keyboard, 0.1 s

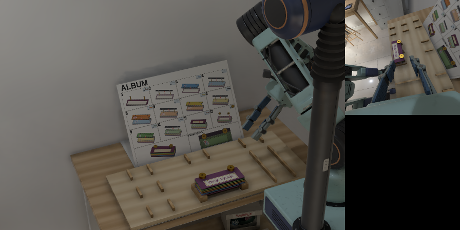R 208 1019 1528, -62 74 -25, -37 0 93, 50. Base. Camera 1214, -3 53 85, 100 5 0

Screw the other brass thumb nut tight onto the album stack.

esc
